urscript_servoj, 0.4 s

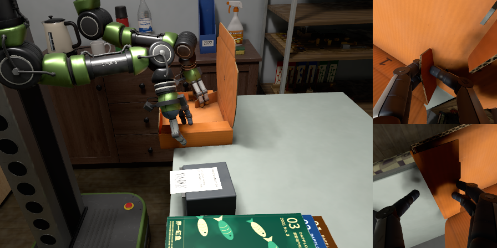R joints -19 -6 98 -30 -92 -57, 458 -140 58, 31 18 -93, 13 96 23, 68, tips 0 -40 145, 12 49 146, -12 41 147. L joints -11 3 81 -20 -84 -51, 522 140 18, 34 -29 -89, -29 87 -40, 0, tips 0 -2 139, 12 -14 149, -12 -12 148. Torso joints 748. Base. Camera 488 -889 526, -3 86 -51, 100 1 -4
servoj([-0.3285, -0.1126, 1.7046, -0.5283, -1.6037, -0.9922]) # right
rq_move(118) # right
set_thumb([0.000, -0.040, 0.145]) # right
set_index([0.012, 0.049, 0.146]) # right
set_middle([-0.012, 0.041, 0.147]) # right
servoj([-0.1965, 0.0571, 1.4082, -0.3538, -1.4661, -0.8890]) # left
rq_move(255) # left
set_thumb([0.000, -0.002, 0.139]) # left
set_index([0.012, -0.014, 0.149]) # left
set_middle([-0.012, -0.012, 0.148]) # left
set_torso([0.748])
set_base([0.000, 0.000, 0.0000])

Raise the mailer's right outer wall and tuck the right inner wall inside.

servoj([-0.3701, -0.1008, 1.6811, -0.6108, -1.5469, -1.0860]) # right
rq_move(149) # right
set_thumb([0.000, -0.032, 0.144]) # right
set_index([0.012, 0.040, 0.146]) # right
set_middle([-0.012, 0.034, 0.146]) # right
servoj([-0.2045, 0.0725, 1.3524, -0.3668, -1.4504, -0.8787]) # left
set_thumb([0.000, -0.015, 0.133]) # left
set_index([0.012, 0.013, 0.136]) # left
set_middle([-0.012, 0.012, 0.136]) # left
set_torso([0.747])
